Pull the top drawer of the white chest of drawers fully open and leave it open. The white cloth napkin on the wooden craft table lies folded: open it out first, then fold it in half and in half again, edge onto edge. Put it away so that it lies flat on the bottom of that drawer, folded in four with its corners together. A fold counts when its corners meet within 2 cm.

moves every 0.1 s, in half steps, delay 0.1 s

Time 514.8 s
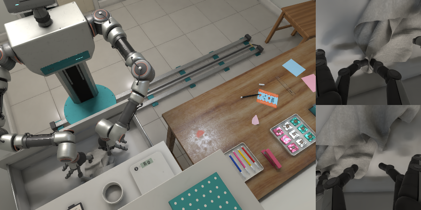C560 R404803329505600503412506453050t500466645i523601631m500533647r477602629e317739342 L434807352489599488402487482001t500511645i523401632m500493644r477401632e487717419

R503496519
R502498509502500499500
hold
hold
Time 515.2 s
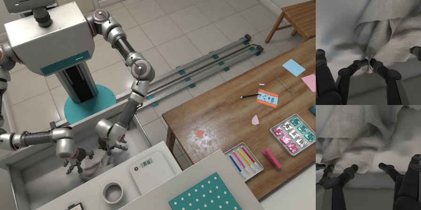C560 R405802333508600505412510454050t500466645i523601631m500533647r477602629e315739342 L434807352489599488402487482001t500511645i523401632m500493644r477401632e487717419

Rt500510500i500501499m500510500r500497503
Rt500521500
hold
Rt500515500r500498501
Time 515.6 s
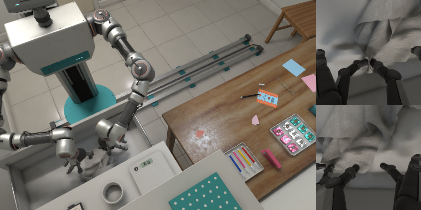C560 R405802333509600505412510454049t500472645i523600632m500539647r477601631e315739342 L434807352489599488402487482001t500511645i523401632m500493644r477401632e487717419

Rm500501500
hold
hold
hold
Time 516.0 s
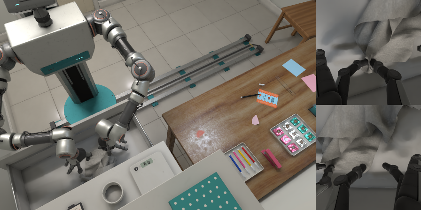C560 R405802333508600505412510454038t500487645i523600632m500542647r477599632e315739342 L434807352489599488402487482001t500511645i523401632m500493644r477401632e487717419

hold
L501502504500506502500
R500502502 L501502506499512504500
R505510512497502503500 L498502508499516506500
R510518525494502509500 L498502508497516505500
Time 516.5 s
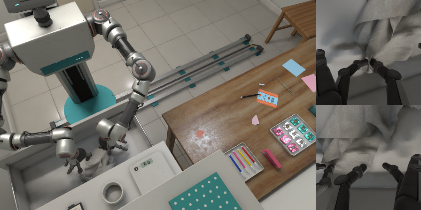C560 R405802333509599505412510454038t500487645i523600632m500542647r477599632e315740342 L434807352488599488402487485001t500511645i523401632m500493644r477401632e488718420

R513524530494502509500e528508503 L500502508497516505500
R514528528496502507500 L500502508499516506500
R508528516499502506500 L499502506499514506500
R502528507 L501502504499510504500
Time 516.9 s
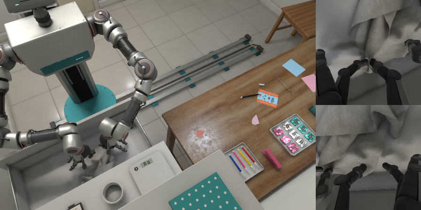C560 R407807339503600501410503456038t500487645i523600632m500542647r477599632e320742343 L434808354482598488402482499001t500511645i523401632m500493644r477401632e490720422

R501524504 L501502504
R501516502 L500500502500502502500
hold
R500506500 L500500500500500500500
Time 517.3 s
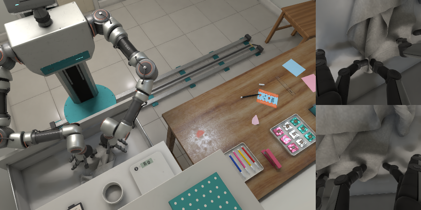C560 R407811340501600501410502456038t500487645i523600632m500543646r477599632e322744344 L433808355479597489402480504001t500511645i523401632m500493644r477401632e491721424

R500506500500500500500m500500501
Rm500499501
hold
hold
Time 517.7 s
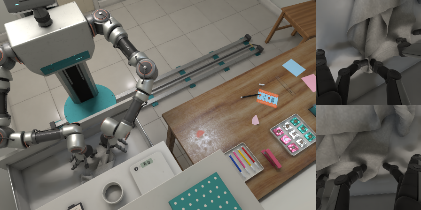C560 R408811340501600500410501456038t500488644i523600632m500543647r477599632e322744344 L433808355480597489402480504001t500511645i523401632m500493644r477401632e492721424

R499506498503500495500m500498501
R499506498504500491500
hold
Rm500498501
